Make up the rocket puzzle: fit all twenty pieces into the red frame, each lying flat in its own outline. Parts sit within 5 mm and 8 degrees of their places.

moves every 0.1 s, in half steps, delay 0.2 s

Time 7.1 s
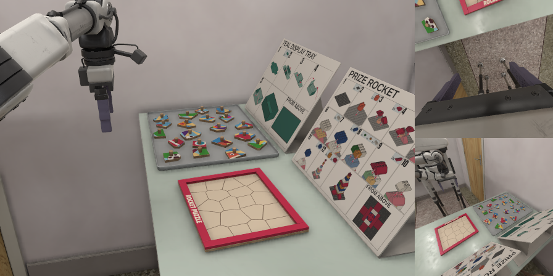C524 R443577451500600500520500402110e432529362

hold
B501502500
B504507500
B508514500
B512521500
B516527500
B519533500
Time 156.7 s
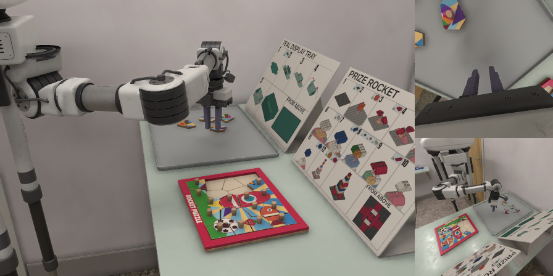C524 R502615531499600500587500450024e477562440

R517518602502536500500e521504596
R513516574500526498500e513508574
R509512550500518498500e505506546
R506506526
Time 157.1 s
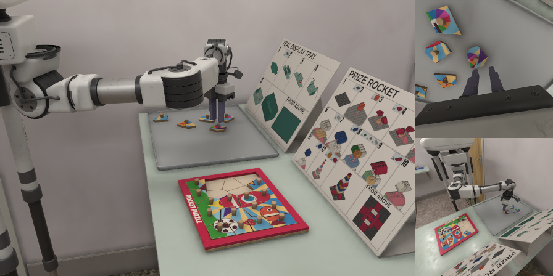C524 R506618554499600500571501429024e485562464

R504502510502504500500
R502498500
hold
hold
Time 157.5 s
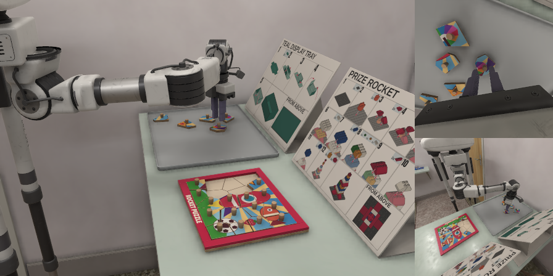C524 R507619559499600500566501425024e486563471

R500512498500498500500
R500522496500498498500
R502528496
R502524498
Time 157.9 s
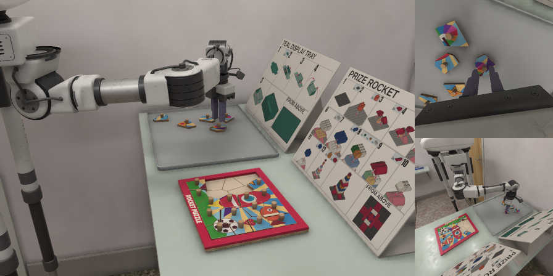C524 R507620559499600501567501426024e486563470

R502520500
R500514500
R500508500
hold
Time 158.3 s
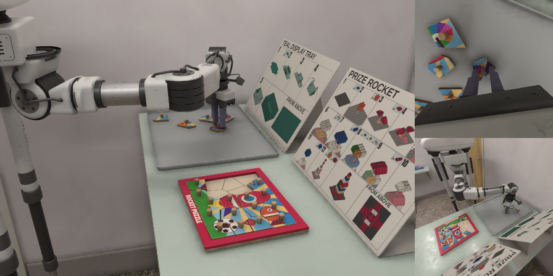C524 R507625559500600501567500426024e486566470

hold
R500500500500500500476
hold
hold
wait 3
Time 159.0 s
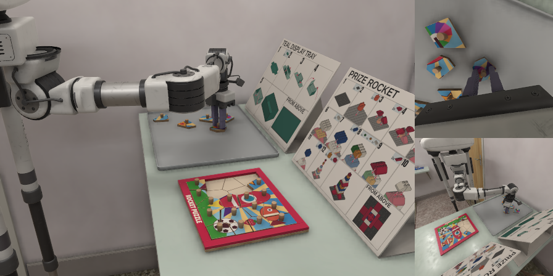C524 R507625559500600501567500426024e486567470

hold
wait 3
R500478500
R500458498
R500450486500502500500e498468490
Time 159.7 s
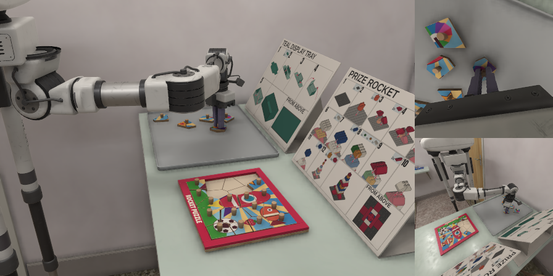C524 R507625558500600501567500426011e486567470

R498458468498504500500
R499468440500510500500
R497480418500514502500
R499488394500518502500e477496402
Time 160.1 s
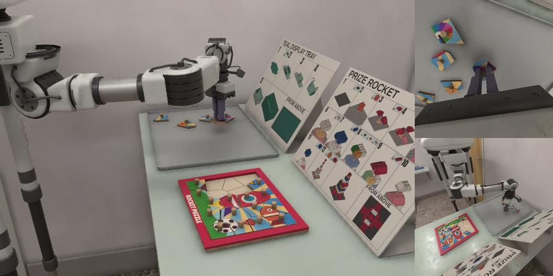C524 R507616554500600500566500425011e485562467

R497494378500520500500e467494392
R497496370500522500500e457498384
R495498368500522500500e449500387
R497500368498522502500e441502389
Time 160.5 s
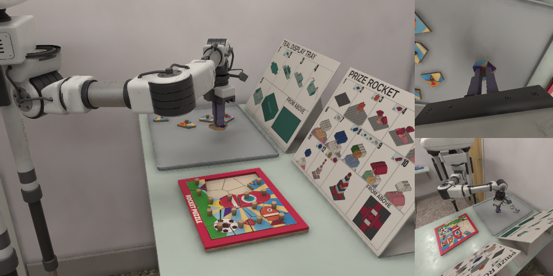C524 R506614533501600501555500417011e481561449

R497502368498522502500e435504395
R497500368500522502500e429502403
R495500368500522500500e423500409
R495502368498522500500e419504415
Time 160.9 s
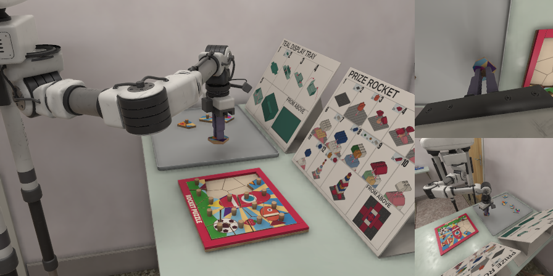C524 R506614507500600501542501409011e469561427

R497504370498522500500e417506423
R497508370500522500500e415508431
R497508372500522500500e415506439
R497510384498520500500
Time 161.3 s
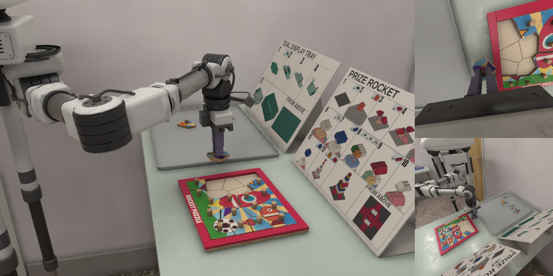C524 R505614480500600501528500404011e453562409

R497512400498516502500
R499510426500512500500
R499508450500508500500
R500506476
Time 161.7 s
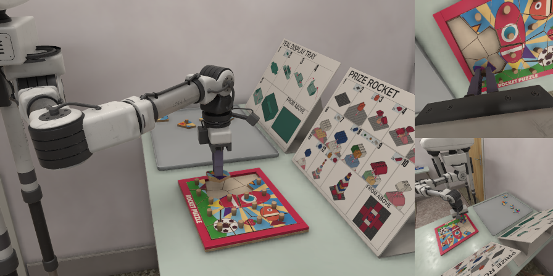C524 R504616458500600500515500401011e437564399

hold
hold
hold
R500508498500502500500
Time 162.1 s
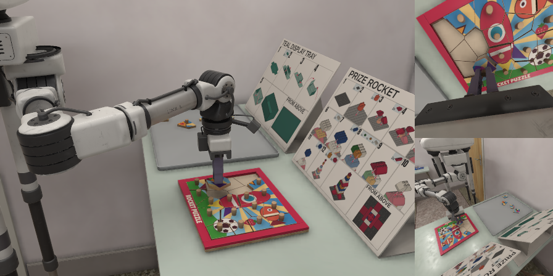C524 R504617454500600500513500401011e433565397

R498516498
R498522498
R500520500e500504500
R500520500e500502500
R500516500
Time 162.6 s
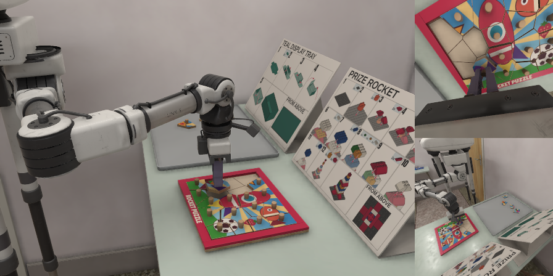C524 R504620453500600500512500401011e433567397

R500510500
hold
hold
R498504498500500498500
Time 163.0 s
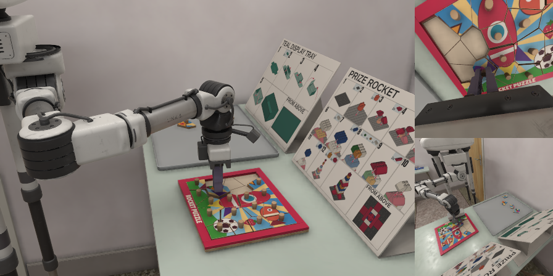C524 R504623453500600500512500401011e433568397

R496506494
R496506494
R498504498500500500513
hold
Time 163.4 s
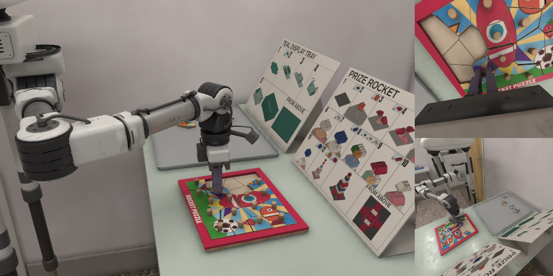C524 R504624453501600500512500401011e432568396

hold
hold
hold
hold
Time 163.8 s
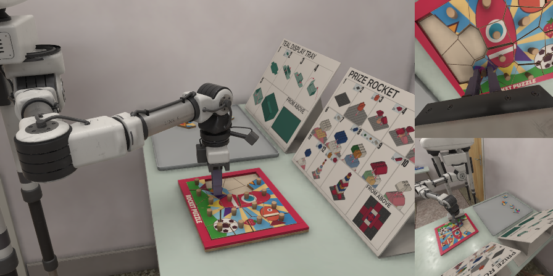C524 R503624453501600500512500401023e432568396

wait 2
R500482500
R500464502
R502454516500504500500
R504460534500508500500
R505472558500512500500e540480520
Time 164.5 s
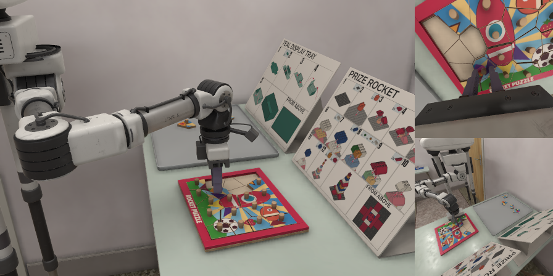C524 R503621453501600500512500401024e432567396

R507482580500516500500e556480531
R509488606502522500500e572484543
R511492622502526500500e583488555
R511498628500528500500e589490567
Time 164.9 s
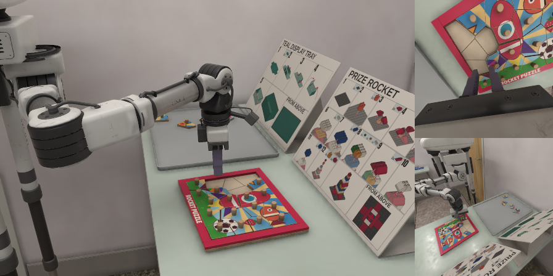C524 R504615463501600500504500400024e439563400

R511500630500530500500e587490573
R511502630500530500500e583492579
R511500630502528500500e579490587
R511500630502528500500e575490595
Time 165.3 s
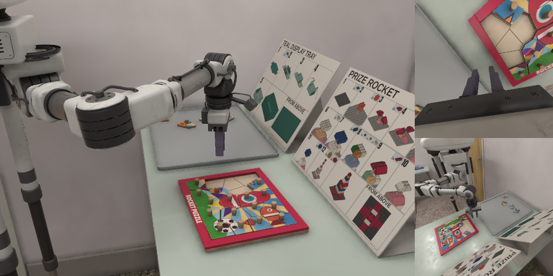C524 R507614488501600500485500401024e456561412

R511500630502528500500e569494599
R511500630500528500500e563494605
R511500628500528500500e555498607
R509500628502530500500e547496611
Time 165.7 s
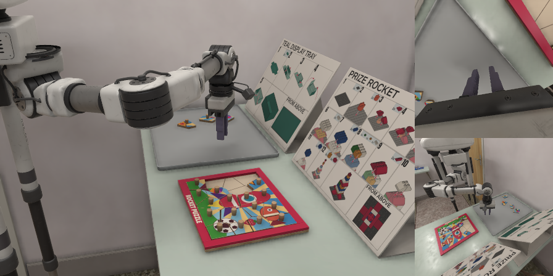C524 R509614514500600500466500406024e472559431

R511500628502530500500e539498612
R511502630500528500500e533498622
R511504630500528498500e525500624
R511508630500528498500e515504622
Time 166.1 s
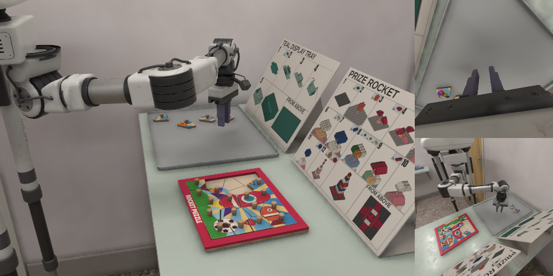C524 R511614539499600500448500415024e482558453

R511512626502528498500e507506622
R509516614502524500500
R509516596502520500500
R507514570500516500500
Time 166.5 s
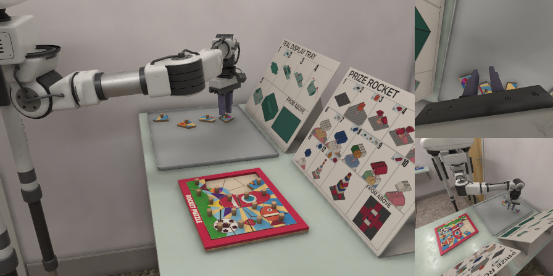C524 R513616565499600500432500427024e486558479

R505512548500512498500
R504506524
R502502508
hold
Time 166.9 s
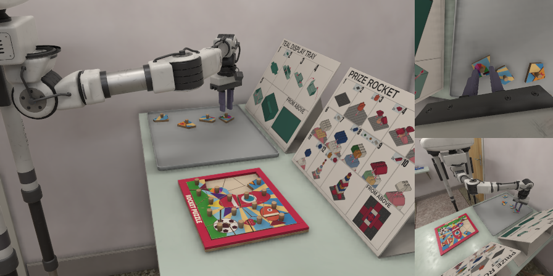C524 R514618581499600500424499435024e485561496

hold
R500510500
R500520498502498500500
R500528498
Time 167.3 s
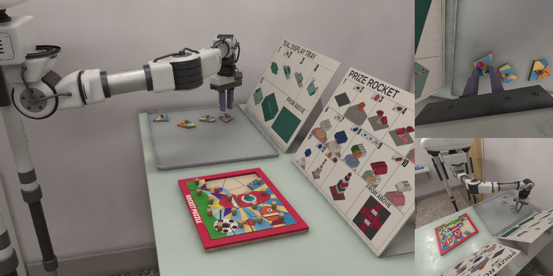C524 R514619582500600500423500436024e485561496

R500526498
R500520500e500502500
R500514500
hold
